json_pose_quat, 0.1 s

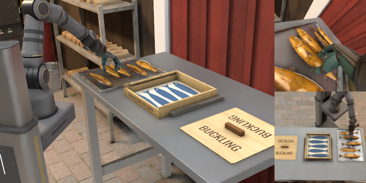R 471 -161 902, 1 0 -100, 74 -67 0, 43, tips 13 10 105, 18 66 105, 3 66 105. Base. Camera -1083 -807 1525, 87 29 -41, 29 -96 -5
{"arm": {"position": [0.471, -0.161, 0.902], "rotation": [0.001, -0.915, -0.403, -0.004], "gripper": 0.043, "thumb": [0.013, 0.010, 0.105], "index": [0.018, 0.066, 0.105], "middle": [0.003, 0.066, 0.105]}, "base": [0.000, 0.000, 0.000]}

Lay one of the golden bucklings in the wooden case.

{"arm": {"position": [0.471, -0.161, 0.913], "gripper": 0.029, "thumb": [0.013, 0.019, 0.104], "index": [0.018, 0.060, 0.104], "middle": [0.003, 0.062, 0.104]}}
